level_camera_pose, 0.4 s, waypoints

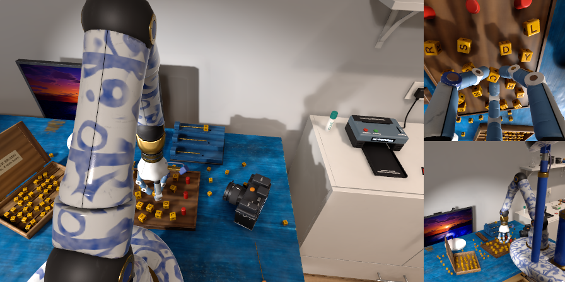R -155 675 490, -5 100 -8, -61 -9 -79, 18, tips 0 -17 146, 15 8 147, -15 8 146. Base. Camera 731, 2 68 73, 100 -3 0
R461669373495600492439491421018t500500500i500500500m500500500 B500500500

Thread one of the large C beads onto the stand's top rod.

R468653381496600494416493446003t500503499i494497497m505498498
